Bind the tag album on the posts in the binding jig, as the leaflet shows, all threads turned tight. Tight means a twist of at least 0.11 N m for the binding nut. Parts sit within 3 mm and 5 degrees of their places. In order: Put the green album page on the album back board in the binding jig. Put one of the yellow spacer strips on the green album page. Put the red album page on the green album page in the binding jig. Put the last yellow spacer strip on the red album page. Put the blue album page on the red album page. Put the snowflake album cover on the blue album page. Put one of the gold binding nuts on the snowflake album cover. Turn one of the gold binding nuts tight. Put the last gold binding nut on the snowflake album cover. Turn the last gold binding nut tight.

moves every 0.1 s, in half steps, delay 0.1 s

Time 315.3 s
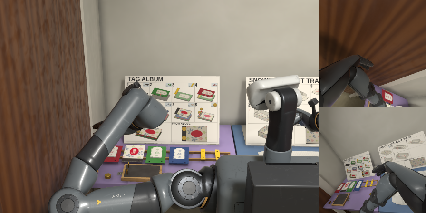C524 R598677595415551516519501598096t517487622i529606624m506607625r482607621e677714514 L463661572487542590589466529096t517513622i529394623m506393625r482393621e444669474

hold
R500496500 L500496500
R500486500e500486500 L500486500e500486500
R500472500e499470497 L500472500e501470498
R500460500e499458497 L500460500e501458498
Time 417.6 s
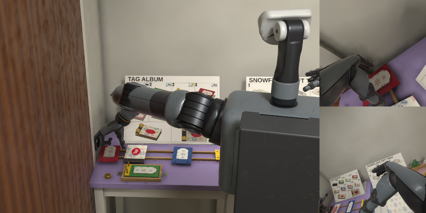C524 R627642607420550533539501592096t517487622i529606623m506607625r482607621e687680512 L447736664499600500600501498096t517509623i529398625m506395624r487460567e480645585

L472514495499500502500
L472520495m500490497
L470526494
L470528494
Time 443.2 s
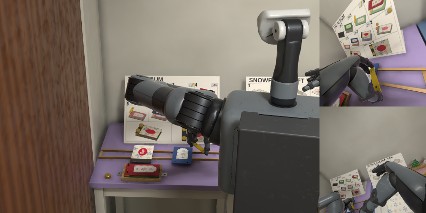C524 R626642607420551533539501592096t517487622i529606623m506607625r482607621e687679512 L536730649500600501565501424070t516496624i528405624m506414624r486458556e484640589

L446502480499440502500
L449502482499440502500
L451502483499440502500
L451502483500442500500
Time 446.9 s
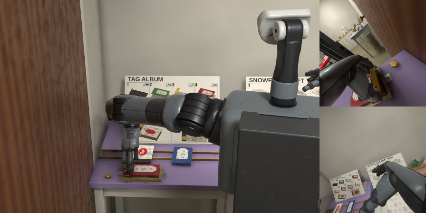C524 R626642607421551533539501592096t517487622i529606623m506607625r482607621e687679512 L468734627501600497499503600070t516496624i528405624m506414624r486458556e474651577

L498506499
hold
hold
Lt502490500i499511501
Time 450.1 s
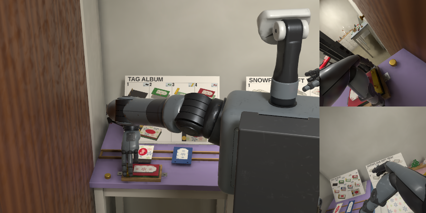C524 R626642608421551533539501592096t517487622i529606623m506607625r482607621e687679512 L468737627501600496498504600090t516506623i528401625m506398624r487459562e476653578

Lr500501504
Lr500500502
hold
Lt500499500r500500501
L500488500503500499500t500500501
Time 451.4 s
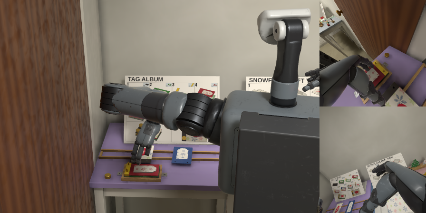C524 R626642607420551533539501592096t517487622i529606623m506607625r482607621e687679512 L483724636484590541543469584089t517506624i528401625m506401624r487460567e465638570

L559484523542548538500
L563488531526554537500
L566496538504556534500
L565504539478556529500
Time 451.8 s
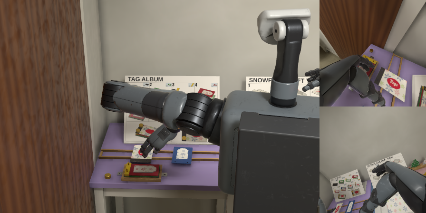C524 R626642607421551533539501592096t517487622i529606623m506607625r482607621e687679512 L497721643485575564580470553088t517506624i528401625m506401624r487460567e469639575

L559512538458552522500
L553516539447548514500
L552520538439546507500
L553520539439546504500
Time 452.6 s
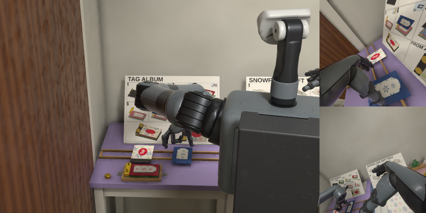C524 R626643608421551533539501592096t517487622i529606623m506607625r482607621e687679512 L521731657498600501600502495089t517506624i528401625m506401624r487460567e495648593

L513534506496514499500
L500526500
hold
L500502500500500500500
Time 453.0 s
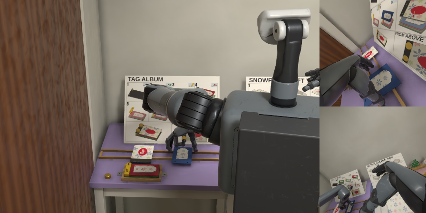C524 R626642607421551533539501592096t517487622i529606623m506607625r482607621e687679512 L522736658498600498599501488088t517506624i528401625m506401624r487460567e497650594

L500500500
hold
L500504500
L499510502503500499500
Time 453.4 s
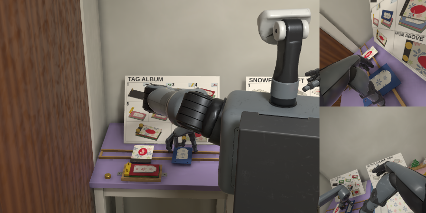C524 R626642607420551533539501592096t517487622i529606623m506607625r482607621e687679512 L523736658498600498599502488088t517506624i528401625m506401624r487460567e498650594

L499516502
L499518502
L500516500
L500514500502500501500
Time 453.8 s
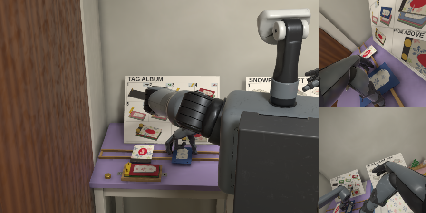C524 R626642608421551533539501592096t517487622i529606623m506607625r482607621e687679512 L522740658498600499599502488088t517506624i528401625m506401624r487460567e499652594

L500512500
L500510500
L500506500
hold
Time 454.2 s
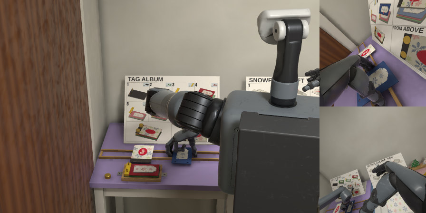C524 R626642608421551533539501592096t517487622i529606623m506607625r482607621e687679512 L522742659498600500599502489088t517506624i528401625m506401624r487460567e500653594

hold
Lt500501499i500501500m500501500
Lt500495499i499507500m500507500
Lt500490499i499512500m500512500
Lt500489500i499505500
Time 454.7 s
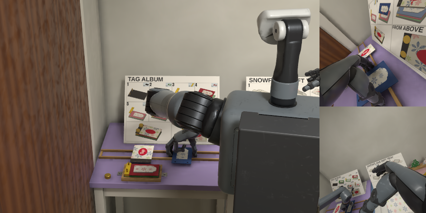C524 R626642607421551533539501592096t517487622i529606623m506607625r482607621e687679512 L522742659498600500599502489078t517502623i528407625m506407624r487460567e500653594

Lt500499500m500501500
Lt500495501i500502500m500501500r500500499
Lt500491501i500505500m500503500r500500497
Lt500489501m500504500
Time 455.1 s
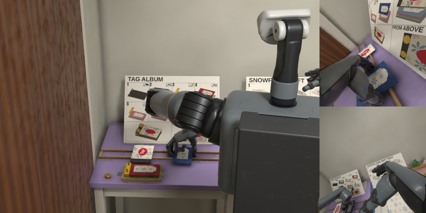C524 R626642607421551533539501592096t517487622i529606623m506607625r482607621e687679512 L522742659498600500599502489077t517501623i528408624m506407624r487460566e500653594

Li500505501m500505500r500500497
Lr500500497
Lr500500497
Lt501490501r500500497
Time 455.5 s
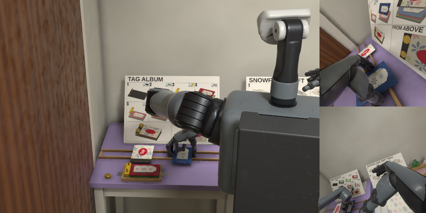C524 R626642608421551533539501592096t517487622i529606623m506607625r482607621e687679512 L522742659498600500599502489076t517500623i528408625m506408624r487460562e500653594

hold
Lr500500497
L500488500t501488501i499506500m500506500
L500468500r500499498
L495452494500512500500i499507500
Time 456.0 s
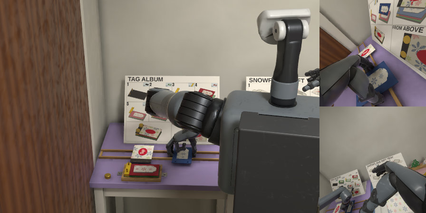C524 R626642608420551533539501592096t517487622i529606623m506607625r482607621e687679512 L522740659498600500599502488076t517500623i528408625m506408624r487460558e499651594

L487446487500526500500t501487501r500499499
L471458475500538500500r500499499
L456476465498548499500
L450494459498554499500
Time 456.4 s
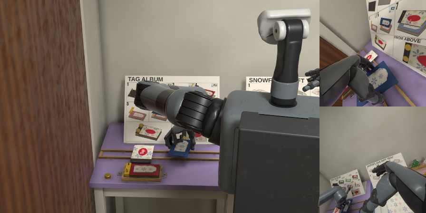C524 R626642607420551533539501592096t517487622i529606623m506607625r482607621e687680512 L518731655498600501594502467075t517500624i528409625m506408625r487458557e484642589

L450500459500556500500
L455500460500554500500
L458498462498554499500
L458500462498556499500
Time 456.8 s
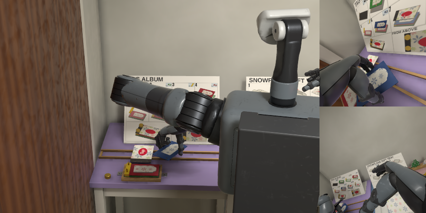C524 R626642608420551533539501592096t517487622i529606623m506607625r482607621e687680512 L508730646499600501573501432075t517500624i528409625m506408625r487458557e469633576

L457500464500556500500
L453500463500554500500
L453500463500554500500
L450500459500554500500
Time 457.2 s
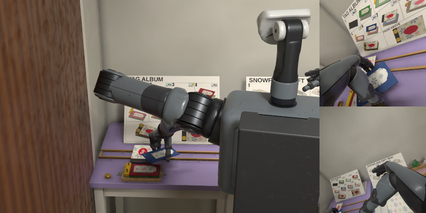C524 R626642607420551533539501592096t517487622i529606623m506607625r482607621e687680512 L498730638499600500539501408075t517500624i528409624m506408625r487458557e461624563

L448500455498554499500
L449498458499548497500
L451500462499536497500
L461506471501524498500
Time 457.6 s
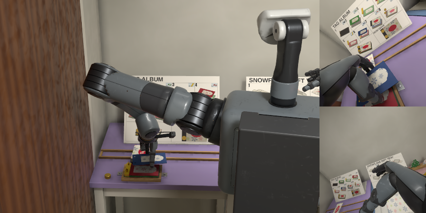C524 R626642607420551533539501592096t517487622i529606623m506607625r482607621e687680512 L488730629500600500502500400075t517500624i528409625m506408625r487458557e458616552

L477514484
L491514492500502500500
hold
hold
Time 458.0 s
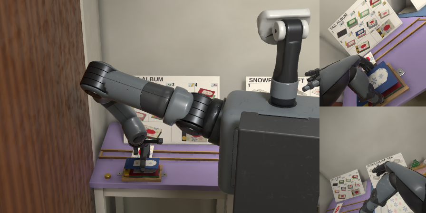C524 R626642608421551533539501592096t517487622i529606623m506607625r482607621e687679512 L483733625500600500494500400075t517500624i528409625m506408625r487458557e457616551

L500500500
hold
L500502500
L500506500501498503500
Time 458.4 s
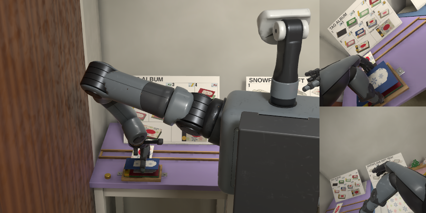C524 R626642607421551533539501592096t517487622i529606623m506607625r482607621e687679512 L484733625500600500494500400075t517500624i528409625m506408625r487458557e457616551

L500506500501496503500
L502506501
L502506501
L500506500
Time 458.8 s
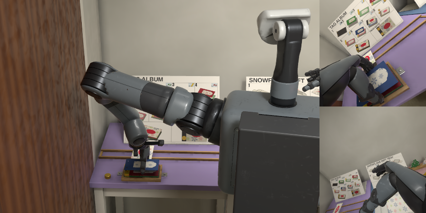C524 R626642607421551533539501592096t517487622i529606623m506607625r482607621e687679512 L484734625499600501496500400075t517500624i528409625m506408625r487458557e457617552

L500506500
L500506500
L501506498
hold
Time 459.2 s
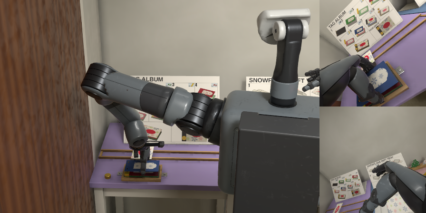C524 R626642608421551533539501592096t517487622i529606623m506607625r482607621e687679512 L484735626499600501496500400075t517500624i528409625m506408625r487458557e458618553

hold
hold
L498504499
L498510499
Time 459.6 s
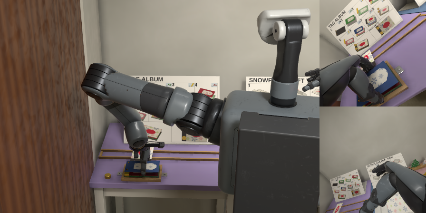C524 R626642607421551533539501592096t517487622i529606623m506607625r482607621e687679512 L484736625499600501496501400075t517500624i528409624m506408625r487458557e457618553

L500510500
L500508500
hold
hold
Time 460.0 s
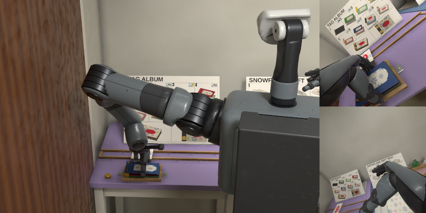C524 R626642607421551533539501592096t517487622i529606623m506607625r482607621e687679512 L483738625499600501496501400075t517500624i528409624m506408625r487458557e458619554

hold
Lt501494501i500503501m500503500
Lt499500500i500501500m500501500
Lt500501500i500499500m500499500
Lt500501500i500498500m500498500
Lt500502500i500497500m500497500
Lt500503500i500497500m500497500
Lt500504500i501495500m500495500r500501504
Lt500502500r500501505
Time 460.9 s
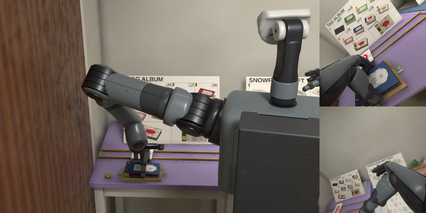C524 R626642607421551533539501592096t517487622i529606623m506607625r482607621e687679512 L483738625499600500496500400083t516504623i528405625m506404625r487458557e458619554

Lr500501505
Lr500501506
hold
Lr500500504
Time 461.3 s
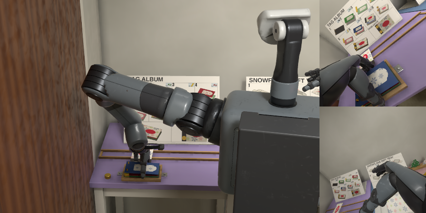C524 R626642607421551533539501592096t517487622i529606623m506607625r482607621e687679512 L483738625499600501496500400088t516505623i528401625m506401625r487460564e458619554

hold
hold
hold
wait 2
Le496506492
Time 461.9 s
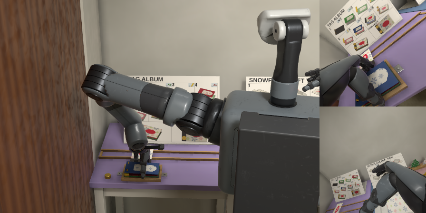C524 R626642607421551533539501592096t517487622i529606623m506607625r482607621e687679512 L483738625499600501496500400088t516505623i528401625m506401625r487459567e458619554

hold
L499496497500500500500
L501484503
L497476505
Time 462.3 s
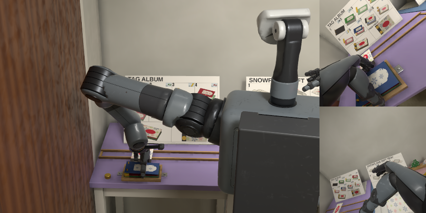C524 R626642607421551533539501592096t517487622i529606623m506607625r482607621e687679512 L483736625499600501496501400088t516505623i528401625m506401624r487459567e457619552

L490472510
L477476523
L464484538
L464492543
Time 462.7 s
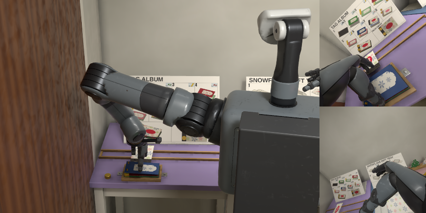C524 R626642607420551533539501592096t517487622i529606623m506607625r482607621e687679512 L479732630499600500496500400088t516505623i528401625m506401624r487459567e457618552

L475498529
L485500514
L492498509
L492498509
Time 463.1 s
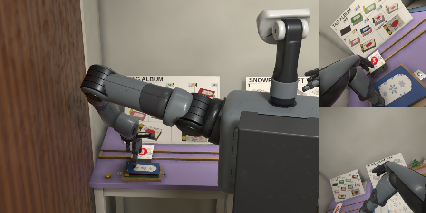C524 R626642608421551533539501592096t517487622i529606623m506607625r482607621e687679512 L475731635499600500496500400088t516505623i528401625m506401624r487459567e457619553

L490500510
L491502513
L495504514500502500500e493524493
L495502511e490530483
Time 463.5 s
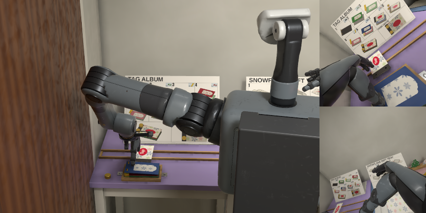C524 R626642608421551533539501592096t517487622i529606623m506607625r482607621e687679512 L474732638499600501495501400088t516505623i528401625m506401624r487459567e457622553

L489502505e486536474
L489504509e485544473
L484508506502498501500e488552472
L485508504502496501500
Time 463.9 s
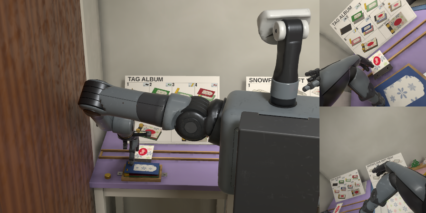C524 R626642607421551533539501592096t517487622i529606623m506607625r482607621e687679512 L471733639499600501495500400088t516505623i528401625m506401624r487459567e454631547

L492510502
L501508503
L503506499
L503506499
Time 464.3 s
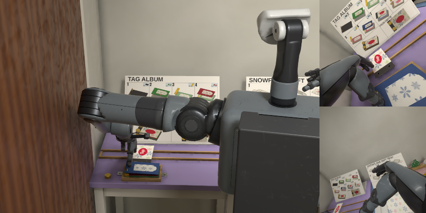C524 R626642607420551533539501592096t517487622i529606623m506607625r482607621e687679512 L470734640498600501497501400088t516506623i528401625m506401624r487459567e454634547

Lt501500500
L501506498
Lt502499501
hold
Lt503499501
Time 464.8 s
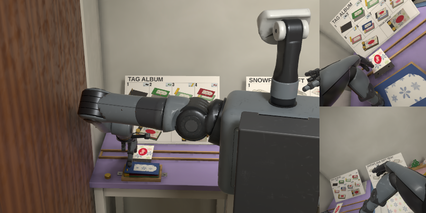C524 R626642607420551533539501592096t517487622i529606623m506607625r482607621e687680512 L471735640498600501497501400089t515506623i528401625m506401624r487459567e454634547

hold
L501500498t503499500e499506494
L501496498e496508488
L501496498501500498500
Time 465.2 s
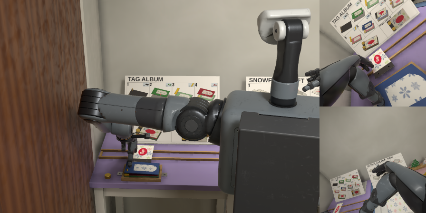C524 R626642607421551533539501592096t517487622i529606623m506607625r482607621e687680512 L471734640498600500497500400088t517505624i528401625m506401624r487459567e453635546

hold
Lt499500500
hold
L501496498
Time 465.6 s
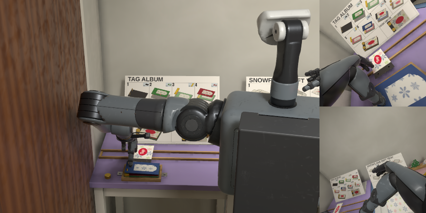C524 R626642607421551533539501592096t517487622i529606623m506607625r482607621e687680512 L471734639499600501496501400088t518505624i528401625m506401624r487459567e453635545

L503490495500496500500
L505486486502494501500
L507488471
L509494458500502500500
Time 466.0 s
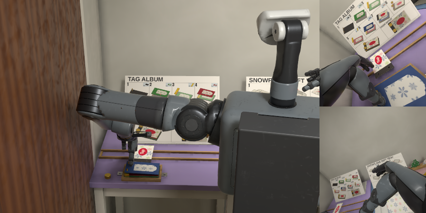C524 R626642608421551533539501592096t517487622i529606623m506607625r482607621e687680512 L472732636498600502499502400088t517505624i528401625m506401624r487459567e454628546

L509500451498506499500
L508506452498506499500
L505516467500504500500
L504522483
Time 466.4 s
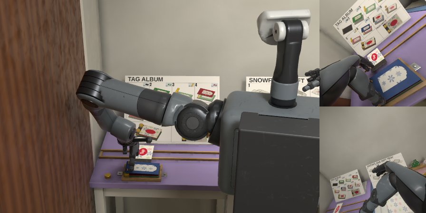C524 R626642607420551533539501592096t517487622i529606623m506607625r482607621e687680512 L473733627499600502495502400088t517505624i528401625m506401624r487459567e455620546

L502522494
L500518500
L501510503
hold
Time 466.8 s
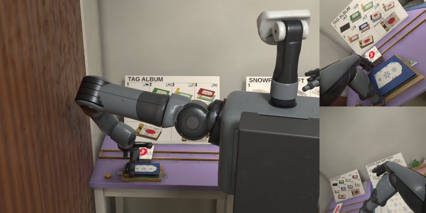C524 R626642608421551533539501592096t517487622i529606623m506607625r482607621e687680512 L473737627499600502495502400088t517505624i528401625m506401624r487459567e454625544

L499500504
L499500504
hold
L501500503t499500500
